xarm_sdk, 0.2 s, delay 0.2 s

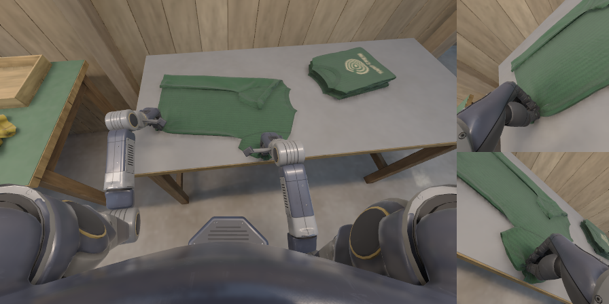R 422 -140 16, 1 1 -100, 100 2 1, 0, tips 14 40 125, 21 50 126, 2 49 126, -13 47 122, -28 49 109. L 546 300 16, 7 0 -100, -100 4 -7, 0, tips 15 -40 125, 21 -51 126, 4 -48 125, -13 -47 121, -28 -49 110. Base. Head 0 62. Camera 95 1 629, 47 0 -88, 0 -100 0
right.set_servo_cartesian([422.2, -140.3, 16.4, 179.5, -0.4, 91.3])
right.set_gripper_position(0)
right.move_thumb(14.0, 39.7, 124.8)
right.move_index(21.3, 50.0, 125.5)
right.move_middle(1.8, 48.5, 125.6)
right.move_ring(-12.5, 47.1, 121.9)
right.move_little(-27.9, 49.0, 109.4)
left.set_servo_cartesian([546.0, 300.4, 16.2, -176.0, 0.0, -92.3])
left.set_gripper_position(0)
left.move_thumb(15.4, -40.2, 125.4)
left.move_index(21.4, -51.1, 125.9)
left.move_middle(3.9, -48.0, 124.7)
left.move_ring(-12.5, -47.2, 121.2)
left.move_little(-27.8, -49.0, 109.5)
base.move(0.0, 0.0, 0.0)
head.move(0.1, 62.0)

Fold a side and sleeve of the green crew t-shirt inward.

right.set_servo_cartesian([433.4, -140.6, 39.3, 179.6, -0.3, 90.8])
right.move_thumb(20.6, 78.6, 103.4)
right.move_index(18.6, 27.4, 114.7)
right.move_middle(5.5, 37.4, 120.0)
right.move_ring(-12.5, 47.7, 121.9)
left.set_servo_cartesian([550.7, 300.2, 23.2, -176.2, -0.1, -92.2])
left.move_thumb(20.3, -80.8, 103.1)
left.move_index(18.5, -27.1, 114.2)
left.move_middle(5.1, -39.7, 119.8)
left.move_ring(-12.5, -47.2, 121.1)
head.move(0.1, 61.9)
